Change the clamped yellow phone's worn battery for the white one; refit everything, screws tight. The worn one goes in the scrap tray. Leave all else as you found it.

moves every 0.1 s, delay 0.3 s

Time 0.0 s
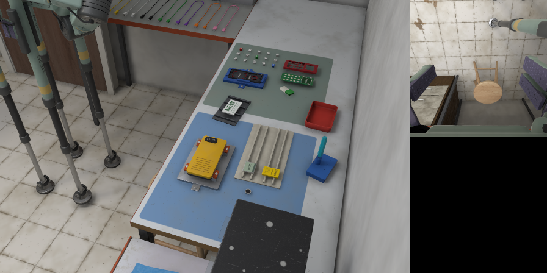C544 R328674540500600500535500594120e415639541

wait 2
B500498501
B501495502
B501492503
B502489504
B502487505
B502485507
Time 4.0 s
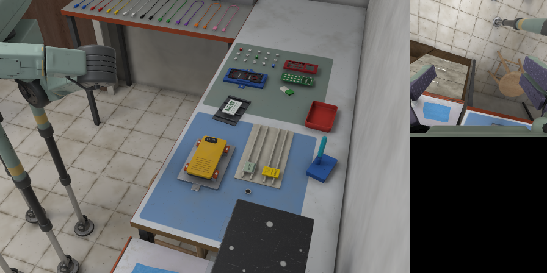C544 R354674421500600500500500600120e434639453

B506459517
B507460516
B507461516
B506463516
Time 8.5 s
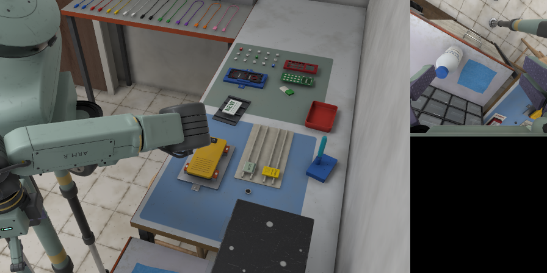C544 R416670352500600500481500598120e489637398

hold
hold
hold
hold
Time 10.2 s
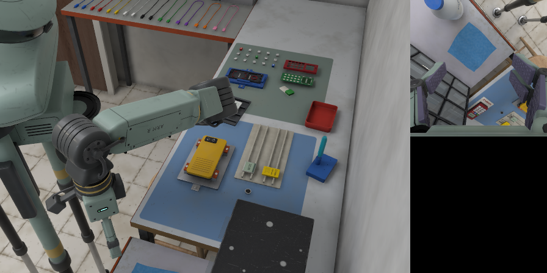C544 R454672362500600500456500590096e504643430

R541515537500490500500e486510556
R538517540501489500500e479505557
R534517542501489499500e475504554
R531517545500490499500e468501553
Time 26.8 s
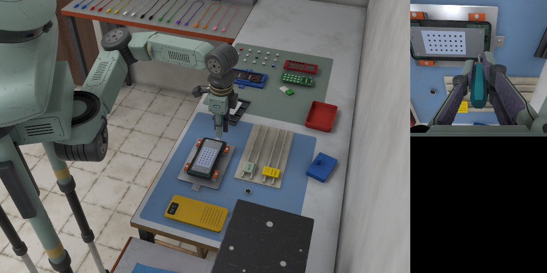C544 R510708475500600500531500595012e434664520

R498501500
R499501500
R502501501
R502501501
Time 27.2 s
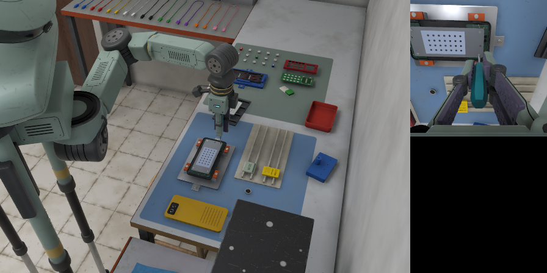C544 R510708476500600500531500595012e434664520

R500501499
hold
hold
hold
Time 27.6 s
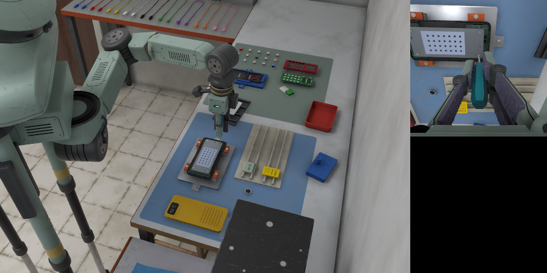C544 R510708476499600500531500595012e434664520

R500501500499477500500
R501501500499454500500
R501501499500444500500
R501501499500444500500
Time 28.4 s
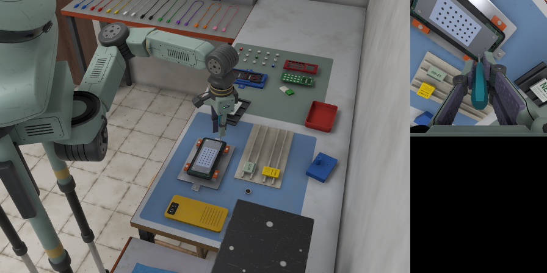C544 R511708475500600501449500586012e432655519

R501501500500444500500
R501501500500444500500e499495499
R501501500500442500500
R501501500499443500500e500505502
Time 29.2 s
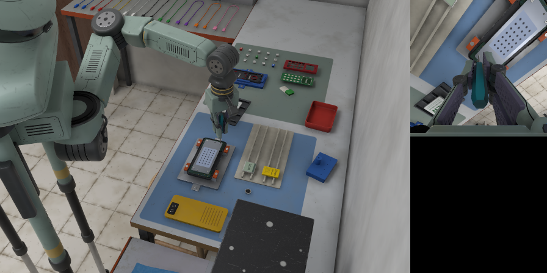C544 R511708476500600500418500442012e431648517

R500501501500443500500e499502501
R500501500500442500500
R499501500500444500500e500503501
R499501500500444500500e499502501
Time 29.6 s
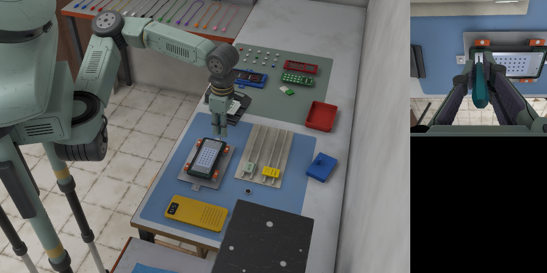C544 R511708476500600500477500403012e430647517

R499501500500443500500e499503501
R499501500499443500500e499501500
R499501500499443500500e500504501
R499501500499444500500e501502500
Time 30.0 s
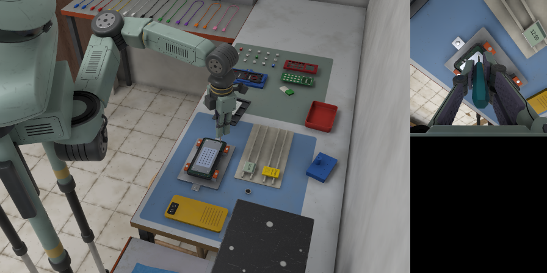C544 R511708476500600500557500418012e430647517

R500501499500443500500
R500501499500444500500e501499500
R500501499499443500500e501501500
R500501499499446500500
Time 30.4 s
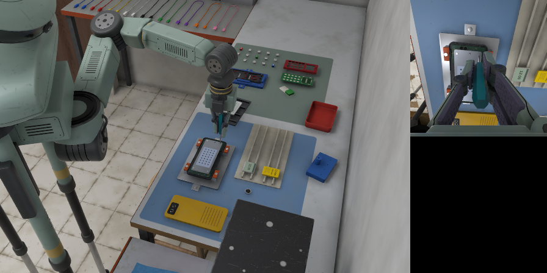C544 R510708476501600500600499497012e429646516

R500501499499465500500
hold
R500497499
R500494499500504500500
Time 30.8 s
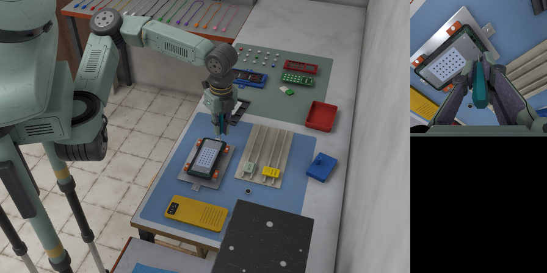C544 R510708476500600500574500567012e429644515

R500494500500522500500
R500497501500542500500e503519507
R501500501500552500500
R501501501500554500500
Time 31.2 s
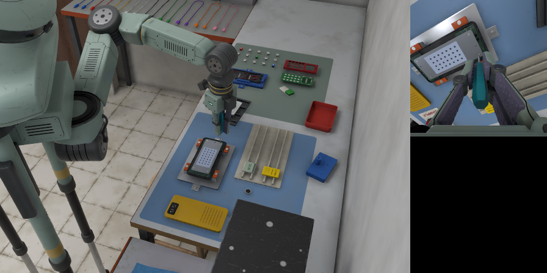C544 R510707476500600500572500569012e429643515

R501500500500554500500e504511503
R500500500501554500500
R500500500501554500500
R501501500500554500500
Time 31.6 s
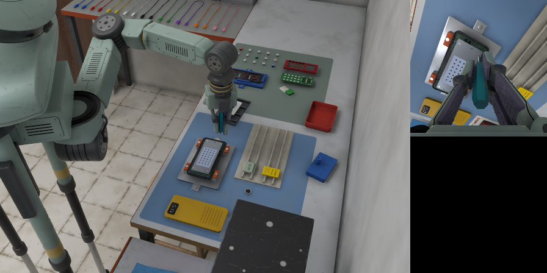C544 R511706476500600499600500498012e431652518

R501501500500555500500
R500501500500554500500
R501500500501555500500e501504501
R501500500501554500500e502498499
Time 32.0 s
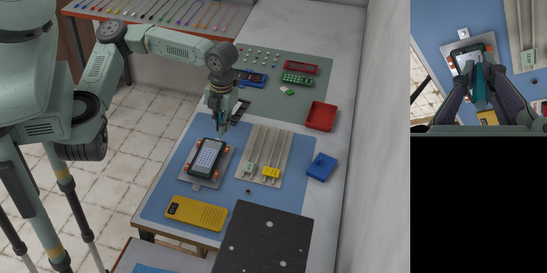C544 R511706476500600500576500435012e432656519

R500500499500554500500
R500500499500555500500e499499500
R500501500500554500500e500497499
R500500500500554500500
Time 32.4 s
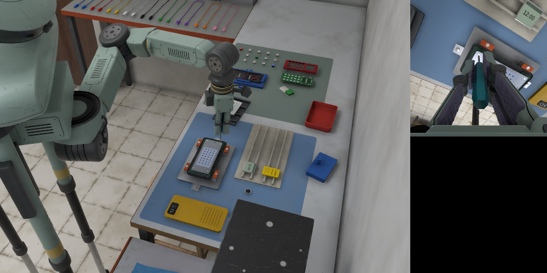C544 R511707476500600500507500400012e433659520

R500500500500554500500e500500500
R500501499500555500500e501497499
R500500499500554500500
R500500499500554500500e500499500
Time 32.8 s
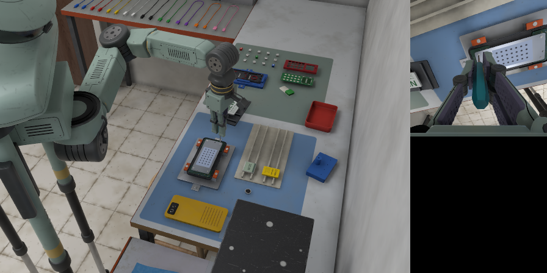C544 R511707476500600500434500425012e434661520

R500501500500554500500e499495499
R499500500500555500500e499500500
R499500500500555500500e498498500
R500500500500550500500
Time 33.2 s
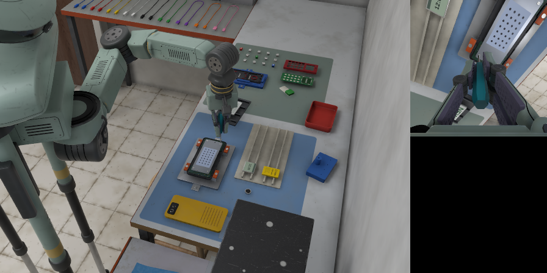C544 R511707475500600500400500495012e434661520

R500502500501532500500
R501504501500513500500
R500503499500502500500
R499501497
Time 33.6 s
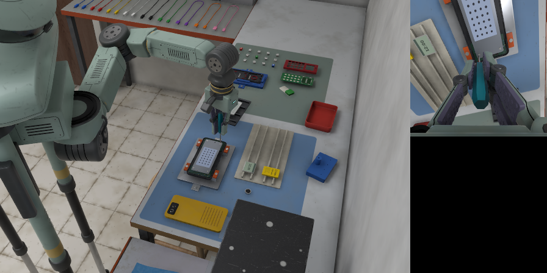C544 R511707475500600500425500567012e433660520

R499501499
R500501502
R500501501
R499501498
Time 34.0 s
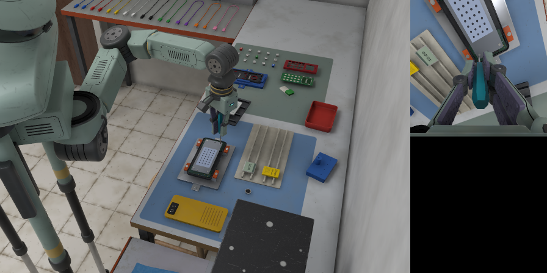C544 R511708475500600500433500575012e434661520

R499501500
R499501502
R500501502
R501502500
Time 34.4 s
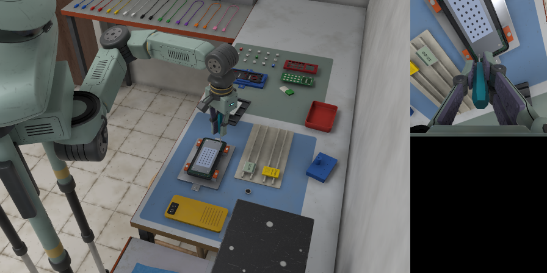C544 R511708475500600500433500575012e434661520

hold
hold
R501499500
R500497500
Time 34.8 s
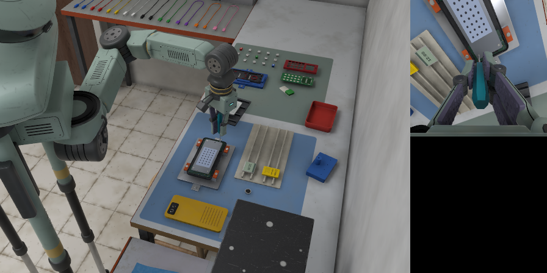C544 R510708476500600500433500575012e433662520

R499499500
R499502500
R501503500
R503501500
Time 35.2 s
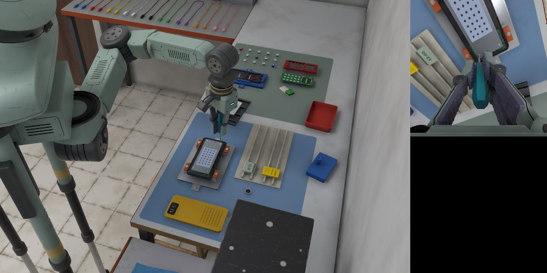C544 R511707476500600500433500575012e434661520

R500501500
R498500499
R500500499
R502500499
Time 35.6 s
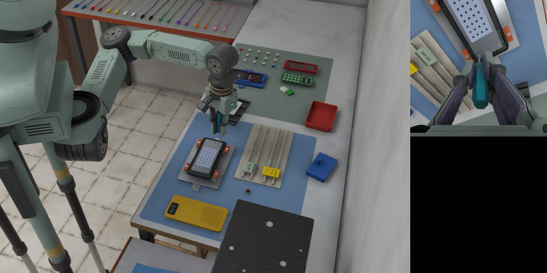C544 R511708476500600500433500574012e434661520

R501500499
R498500499
R500500499
R502500499
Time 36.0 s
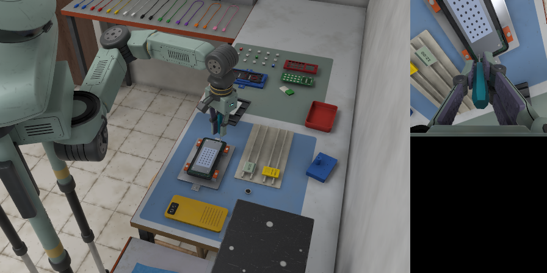C544 R511708475500600500433500574012e434661520

hold
R500501500
hold
hold
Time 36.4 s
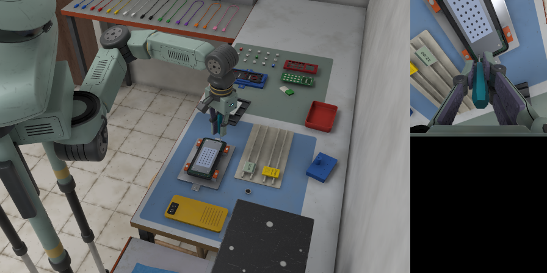C544 R511708475500600501433499574012e434661520

hold
hold
R501501500500478500500
R501501500499456500500
R501501500499446500500e495483497
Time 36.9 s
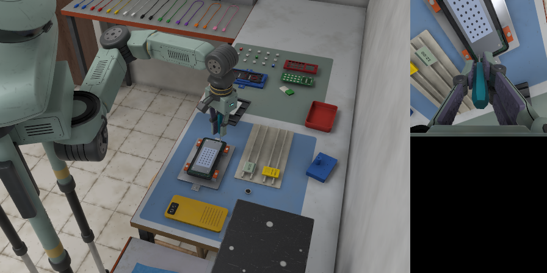C544 R511708475500600500433500574012e433661520

R501501500500446500500
R501501500500447500500
R501501500500445500500
R500501500500446499500
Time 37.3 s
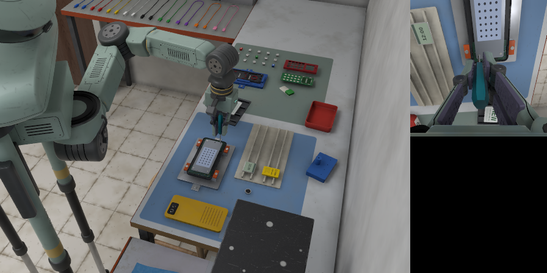C544 R511708475500600500403500524012e432655519

R500501500500446499500
R500501500500446500500e499497499
R501501501499445500500
R500501501499445500500e500506502
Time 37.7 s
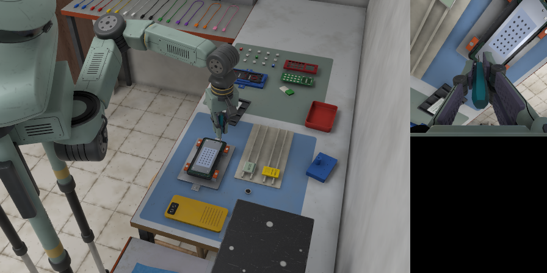C544 R511708476500600500415500447012e430647517

R500501501500445500500
R500501500500445500500e500502501
R500501500500445500500e500503501
R500501500500445500500e498501501
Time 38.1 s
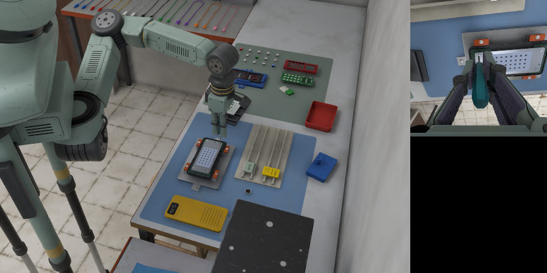C544 R511708476500600500468500405012e430648517

R500501500500445500500e500503501
R499501500500446500500
R499501500500446500500e499499500
R499501500500446500500e499502501
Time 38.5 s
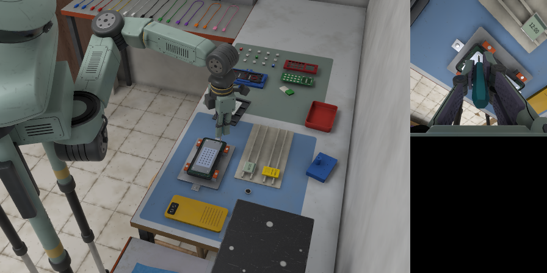C544 R511708476500600500555500416012e430648517

R500501500499445500500e499500500
R500501500499446500500e500503501
R500501499500446500500
R500501499500446500500e498487495
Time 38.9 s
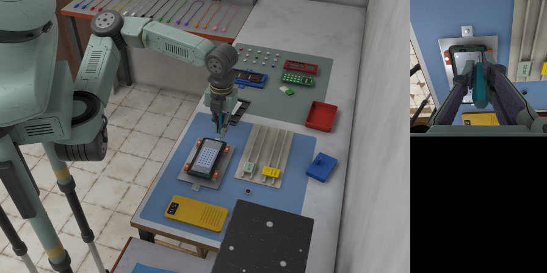C544 R511708476500600500596500471012e430647517

R500501499500448500500
R500501499500467500500
R500500500500488500500
R500497500
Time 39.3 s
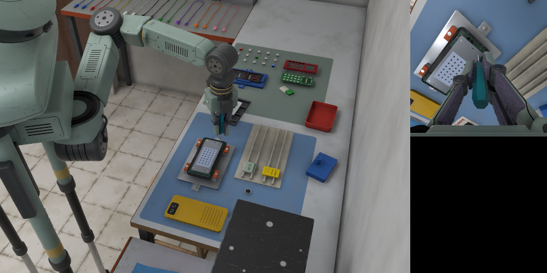C544 R510708476500600500588500547012e429644516

R500494500499504500500
R500494500500522500500
R500498500500542500500
R501500500500552500500e505523509
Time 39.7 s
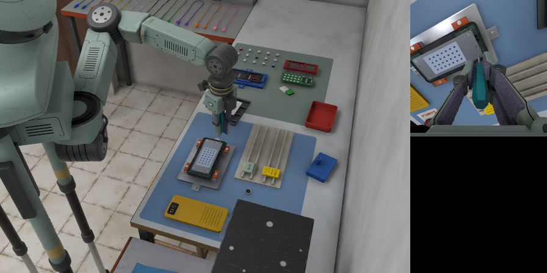C544 R510707476500600500571500571012e429641514

R501500501500553500500
R500500501501553500500
R500501500501554500500e504512503
R501501500500554500500
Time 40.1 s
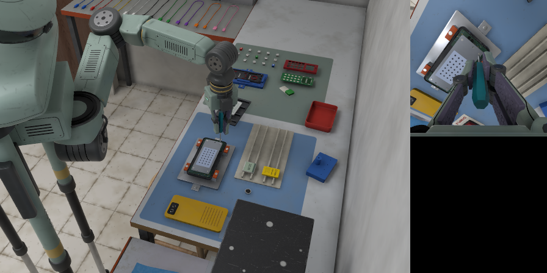C544 R510706476500600500596500528012e430647517

R501500500500555500500
R501500500500554500500
R501500500500553500500
R500501499500554500500
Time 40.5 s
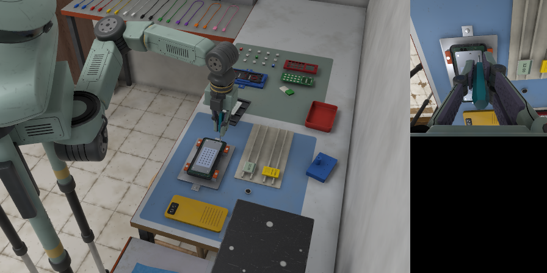C544 R511707476500600500588500452012e431653519

R500501499500555500500e501501500
R500500500500553500500
R500500500500555500500e501505501
R501501499500554500500e499497500
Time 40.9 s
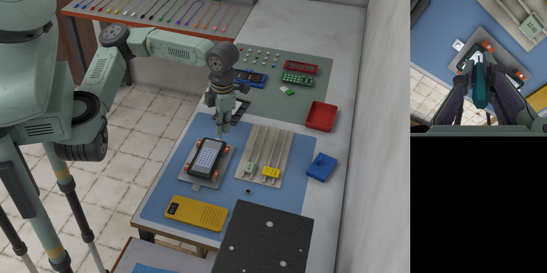C544 R511707476500600500518500402012e433660520

R500501499500554500500
R500500499500554500500e501505501
R500500500500555500500e499498500
R500500500500554500500e500496499
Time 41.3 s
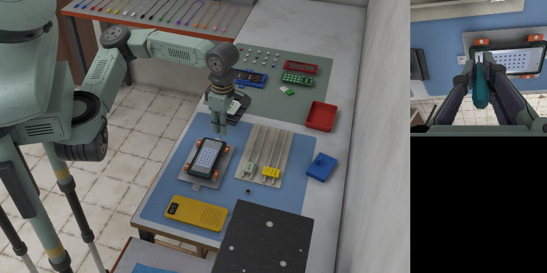C544 R511707476500600500443500418012e434660520

R499500499500554500500
R500500500500553500500e499499500
R500500500500554500500e498496500
R499500500500555500500
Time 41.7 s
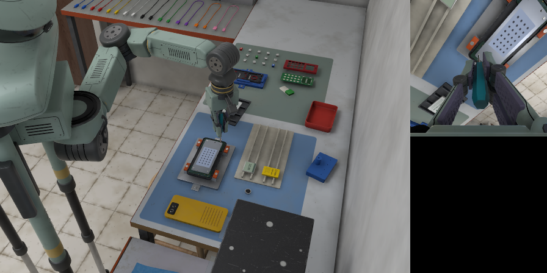C544 R511707475500600500401500483012e434661520

R499501500500550499500e498500500
R500503500500532500500e498491498
R500503500500512500500
R500502499
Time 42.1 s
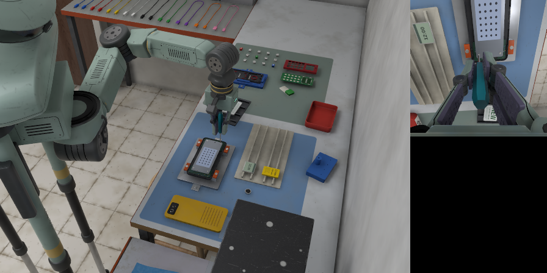C544 R511707475500600500419500558012e433661520

R500501498500500500500
R500501500
R499501502
R499501501
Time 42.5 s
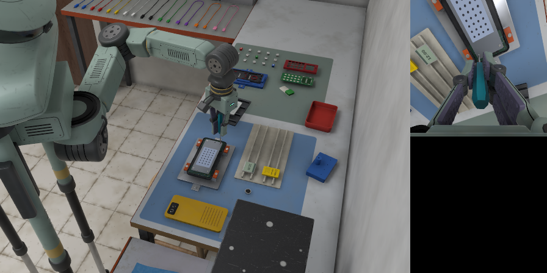C544 R511708475500600500431500573012e433659520

R499501498
R499501500
R499501502
R500501502
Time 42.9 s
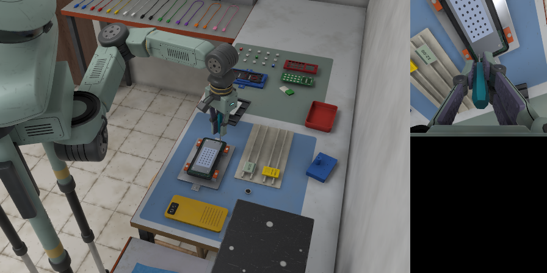C544 R511708475500600500431500572012e433659520

R501502500
R501502499
hold
hold
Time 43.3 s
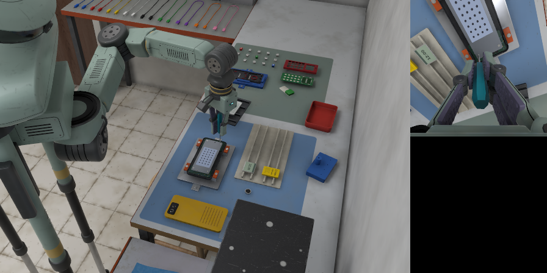C544 R510708476500600499431501573012e432659520

R500499500
R500497500
R500498500
R499502500
R501503500
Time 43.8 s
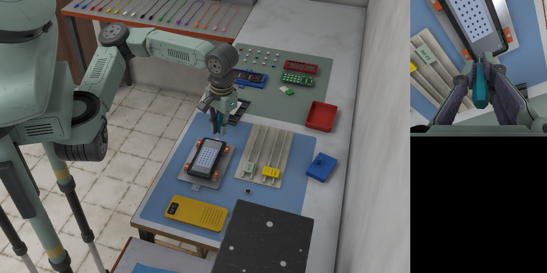C544 R511708475500600500431500573012e433659520

R503502500
R501501500
R498501500
R499500499
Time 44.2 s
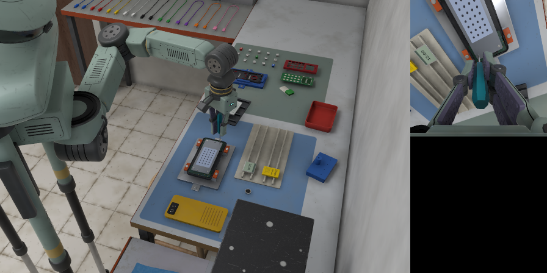C544 R510708475500600500431500572012e433659520

R502500499
R501500499
R498500499
R499500499
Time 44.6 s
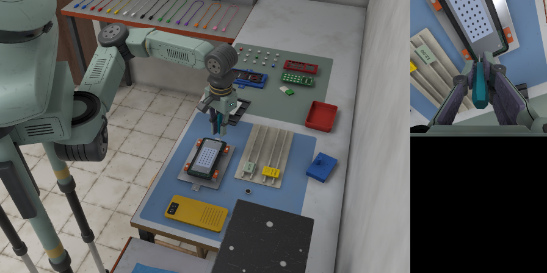C544 R511708475500600500431500572012e433659520

R502500499
R502500499
R500501500
hold
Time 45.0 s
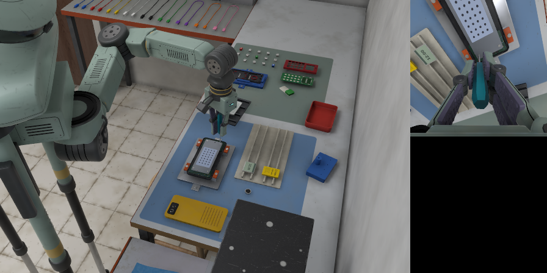C544 R510708475501600500431500572012e432659520

hold
hold
R500501500500479500500
R501501500500456500500
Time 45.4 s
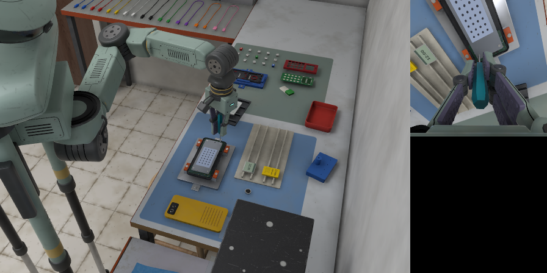C544 R511708475500600500431500572012e433659520

R501501500500447500500
R501501500499446500500
R501501500499445500500
R500501500500445500500
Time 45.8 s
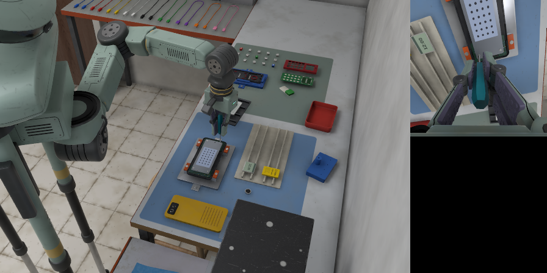C544 R511708475500600500408500540012e432655519

R500501500500446500500
R500501500500446500500e499494498
R500501500500446500500
R501501500500446500500e501505502
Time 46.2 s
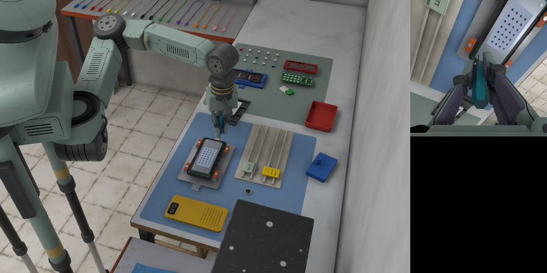C544 R511708476500600500407500462012e430647517

R500501500500446500500
R500501500499445500500e501504501
R500501500499445500500e498504502
R500501500499446500500e500501500
